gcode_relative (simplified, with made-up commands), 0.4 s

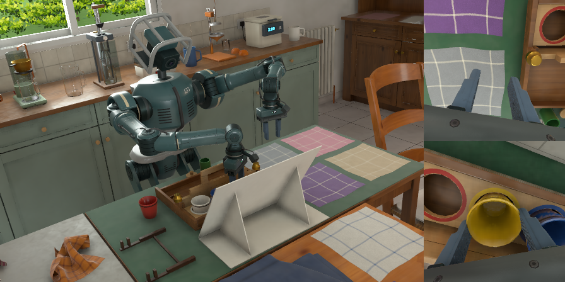R 532 1 75, 0 0 -100, 50 -87 0, 64. L 477 226 190, 0 0 -100, -25 -97 0, 39. Base. Camera 1704 -822 901, -78 48 -41, 56 82 -9

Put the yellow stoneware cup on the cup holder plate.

T1 G91 G1 X0.0 Y-0.1 Z2.2 A0.0 B0.0 C0.0 S79.0
